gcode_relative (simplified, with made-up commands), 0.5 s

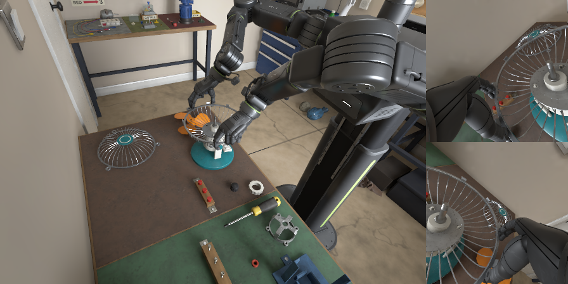R 458 -250 159, -1 -1 -100, 100 -3 -1, 64, tips 7 2 104, 18 78 105, 5 77 105, -8 34 54, -17 33 49. L 446 -40 158, 0 -1 -100, -99 -15 0, 63, tips 6 -2 104, 17 -78 105, 5 -77 105, -8 -34 54, -18 -33 49. Base. Camera 700 431 651, -29 -67 -68, -94 34 6

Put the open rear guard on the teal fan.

T1 G91 G1 X2.3 Y-13.7 Z1.3 A-0.2 B-0.3 C0.6 S62.1
T1 M100 (thumb) 0.0 2.5 -0.2
T1 M100 (middle) 0.0 -1.0 0.0
T2 G91 G1 X-1.5 Y12.8 Z0.5 A-0.4 B0.1 C0.7 S63.1
